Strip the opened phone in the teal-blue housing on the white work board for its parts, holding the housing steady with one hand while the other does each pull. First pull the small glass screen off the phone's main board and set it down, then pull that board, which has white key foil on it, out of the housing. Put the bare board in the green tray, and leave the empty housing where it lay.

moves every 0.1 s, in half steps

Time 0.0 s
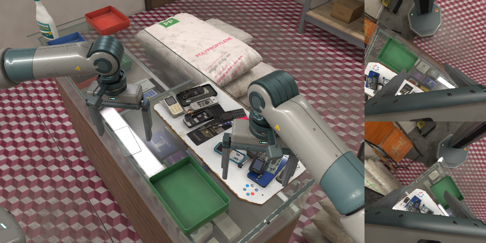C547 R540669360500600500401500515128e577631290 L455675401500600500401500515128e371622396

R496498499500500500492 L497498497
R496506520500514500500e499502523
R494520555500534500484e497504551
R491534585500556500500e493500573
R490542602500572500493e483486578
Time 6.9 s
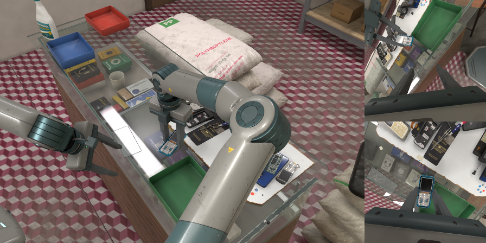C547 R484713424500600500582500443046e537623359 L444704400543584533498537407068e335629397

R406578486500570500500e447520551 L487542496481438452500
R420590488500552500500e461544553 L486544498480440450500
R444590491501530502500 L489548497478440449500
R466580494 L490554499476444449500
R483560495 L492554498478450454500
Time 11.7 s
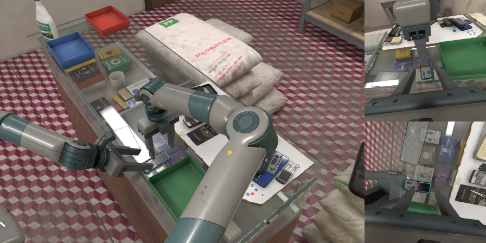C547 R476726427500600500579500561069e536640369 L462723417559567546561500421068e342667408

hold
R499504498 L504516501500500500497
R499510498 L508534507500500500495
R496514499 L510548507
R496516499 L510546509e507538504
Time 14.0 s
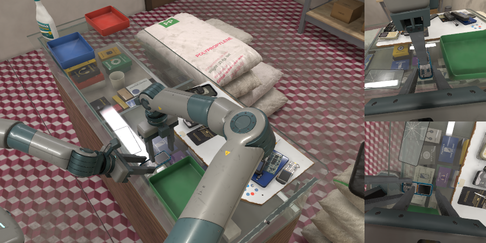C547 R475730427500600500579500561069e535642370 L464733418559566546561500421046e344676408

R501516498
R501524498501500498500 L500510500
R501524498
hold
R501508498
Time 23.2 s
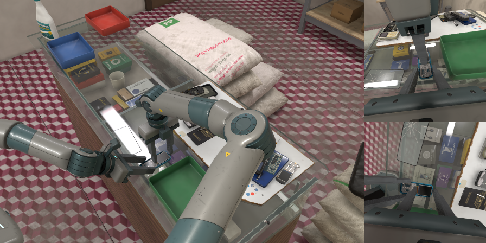C547 R476732427500600500579500562056e536643370 L464733418559566546561500421046e344676408

R535500536
R532508533
R521512521
R510510507
R506506500
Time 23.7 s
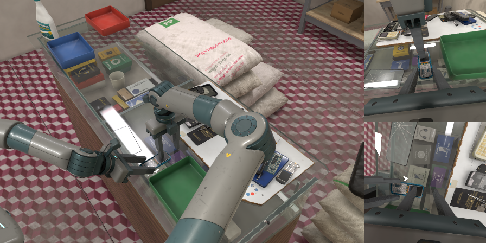C547 R481733433500600500579500562056e536646371 L464733418559566546561500421046e343676408

R508502494
R511500491
R514500488
R512500489
R505500489
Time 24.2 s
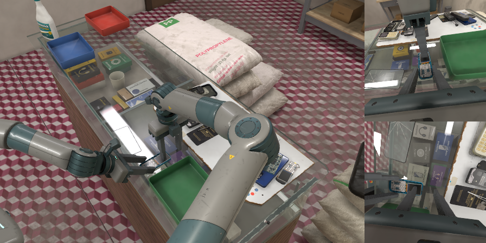C547 R483734431500600500579500562056e538646369 L464733418559566546561500421046e343676408

R498500491
R489500486
R479500481
R470500476e488490505
R468500476
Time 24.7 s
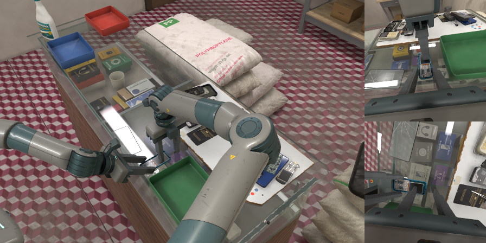C547 R481734428500600500579500562056e538645369 L464733418559566546561500421046e343676408

R476500482
R486498490
R491492495
R487486494
R476486489
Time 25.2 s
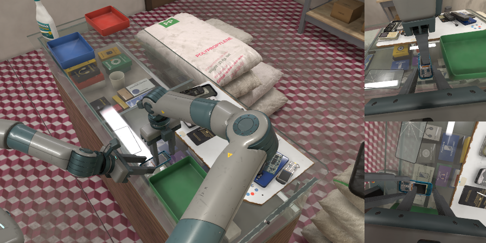C547 R477733426500600500579500562056e537643369 L464733418559566546561500421046e343676408

R470492483
R476496484
R486498492
R495498496
hold
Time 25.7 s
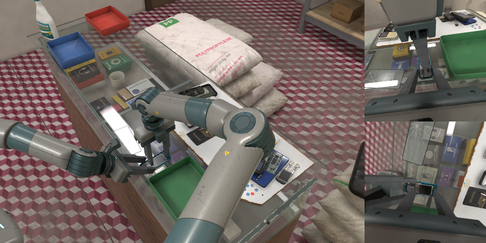C547 R473732424500600500579500562056e535642370 L464733418559566546561500421046e343676408

hold
R496504499
R494508498
R494512498
R496514499
hold
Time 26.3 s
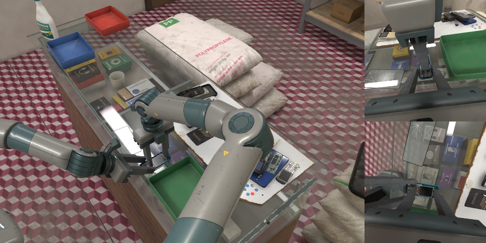C547 R472734424500600500579500562056e534643371 L464733418559566546561500421046e343676408

R501506498
hold
R501500498500500500496
hold
R501500498500500500496
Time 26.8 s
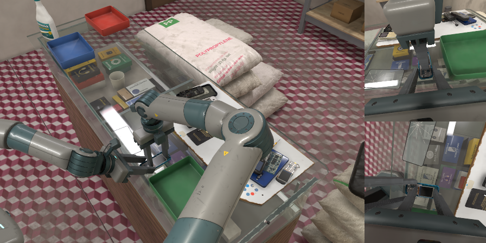C547 R472734424500600500579500562049e534643371 L464733418559566546561500421046e343676408

hold
R500500500500500500496
hold
R500500500500500500496
hold
R501500498500500500496
R501500498500500500505
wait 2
R500484500
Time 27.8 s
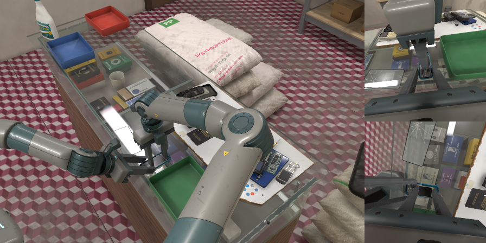C547 R472734424500600500579500562046e534643371 L464733418559566546561500421046e343676408

R499468504
R497446522
R499438544
R500450575
R500474596e441508536
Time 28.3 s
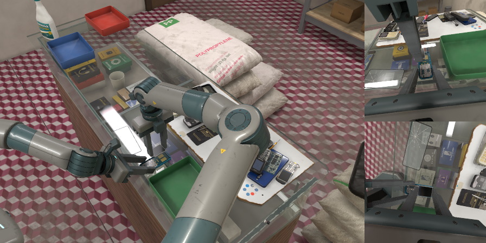C547 R472725430500600500579500562046e531640372 L464733418559566546561500421046e343676408

R500508598
R499534585502500499500
R501550559
R502550536
R501544517
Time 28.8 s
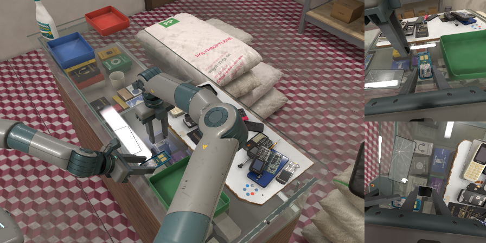C547 R471731447500600499579500562046e521647379 L464733418559566546561500421046e344676408

R500534506
hold
R500508500
hold
R501500498500500500514
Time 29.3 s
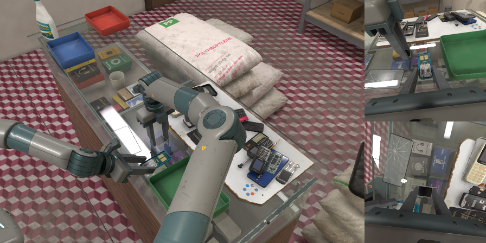C547 R471735448500600500579500562046e521650380 L464733418559566546561500421046e344676408

R501500498
hold
hold
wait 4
R502500501
hold
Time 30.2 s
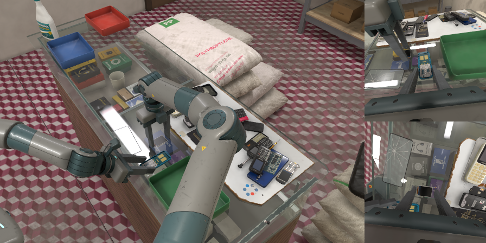C547 R472735448500600500579500562060e521650380 L464733418559566546561500421046e344676408

hold
hold
R512468502500510500500
R527438506500522500496
R543422511502544501500
R553432512500562500496
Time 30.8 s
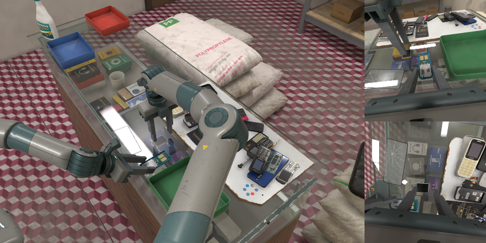C547 R474729449500600500583500555056e522646379 L464733418559566546561500421046e344676408

R557448513500576500500
R557460513500582500497
R554468514500584500500
R554472514500584500496e500482494
R552478514500584500500
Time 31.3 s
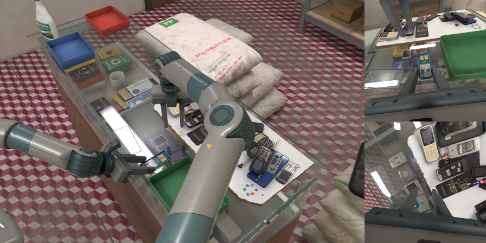C547 R486719452500600500600500502045e525641376 L464733418559566546561500421046e343676408

R554480514501584498496
R554482514501582498500
R556484515500582500496
R560488516500582500500
R566492518500584500500
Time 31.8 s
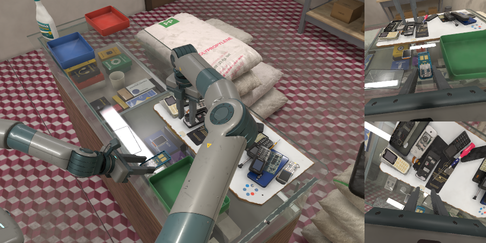C547 R499715456500600500579500438037e525639375 L464733418559566546561500421046e343676408

R572500518500580500500
R576510519501574498500
R566524516501550498500
R548534513
R527528506
